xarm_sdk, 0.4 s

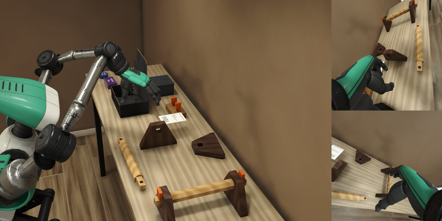R 586 -59 372, 0 0 -100, 100 0 0, 96, tips 15 -12 123, 21 106 124, 4 106 125, -13 107 122, -28 104 102. L 549 296 188, -2 2 -100, -78 63 2, 26, tips 15 -18 124, 15 -75 125, 6 -43 74, -10 -40 66, -22 -39 59. Base. Camera 572 -1235 1022, 8 86 -51, 100 -9 0
right.set_servo_cartesian([586.0, -59.5, 371.7, -179.9, 0.0, 90.0])
right.set_gripper_position(850)
right.move_thumb(14.9, -12.0, 123.1)
right.move_index(21.1, 105.6, 124.2)
right.move_middle(3.9, 106.3, 125.3)
right.move_ring(-12.6, 106.7, 121.6)
right.move_little(-28.2, 104.3, 102.2)
left.set_servo_cartesian([548.8, 295.5, 188.4, 178.6, 0.1, -128.9])
left.set_gripper_position(228)
left.move_thumb(15.3, -18.3, 124.3)
left.move_index(15.1, -74.6, 125.3)
left.move_middle(6.2, -43.4, 73.7)
left.move_ring(-10.1, -40.1, 65.6)
left.move_little(-21.6, -39.0, 59.0)
base.move(0.0, 0.0, 0.0)

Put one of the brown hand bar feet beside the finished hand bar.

right.set_servo_cartesian([585.8, -59.3, 372.0, -179.9, -0.1, 90.0])
left.set_servo_cartesian([618.7, 224.1, 195.3, 179.7, 0.1, -153.0])
left.set_gripper_position(272)
left.move_thumb(15.3, -14.9, 124.9)
left.move_index(15.1, -78.7, 125.8)
left.move_middle(6.2, -43.5, 74.8)
left.move_ring(-10.1, -40.3, 66.6)
left.move_little(-21.4, -38.9, 59.1)
base.move(0.1, 0.0, 0.0)
